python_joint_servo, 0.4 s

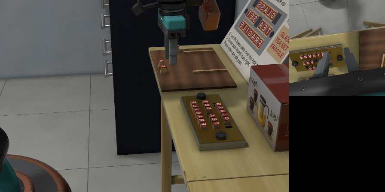R joints -9 -4 111 0 73 -6, 595 87 151, 0 0 -100, -26 97 0, 34. Camera 613 -1014 606, -7 88 -46, 100 7 -2
arm.servo_j([-0.162, -0.077, 1.932, -0.002, 1.282, -0.100])
arm.gripper.move(0.034)

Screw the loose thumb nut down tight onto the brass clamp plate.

arm.servo_j([-0.158, -0.140, 1.934, 0.005, 1.346, -0.100])
arm.gripper.move(0.102)
